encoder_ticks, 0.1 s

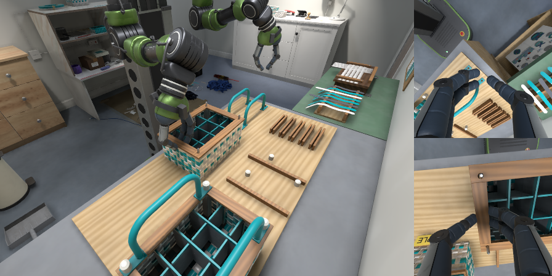R joints 11 -4 107 -36 -94 -107, 425 -345 914, -1 6 -100, 0 100 6, 16, tips 0 -17 144, 12 16 146, -12 16 146. L joints -15 -15 124 -32 -85 -128, 403 196 960, 0 0 -100, 75 66 0, 12, tips 0 15 145, 12 -14 147, -12 -14 146. Torso joints 736. Base. Camera 758 -616 1273, -50 59 -64, 77 63 -3
2173,2001,3265,1638,973,835,16,0,-17,144,12,16,146,-12,16,146,1879,1883,3458,1681,1079,587,12,0,15,145,12,-14,147,-12,-14,146,736,0,0,2048

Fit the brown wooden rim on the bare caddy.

2174,2002,3264,1639,973,835,4,0,-17,144,12,17,147,-12,17,147,1843,1914,3443,1718,1078,535,25,0,21,145,12,-21,147,-12,-21,146,736,0,0,2048
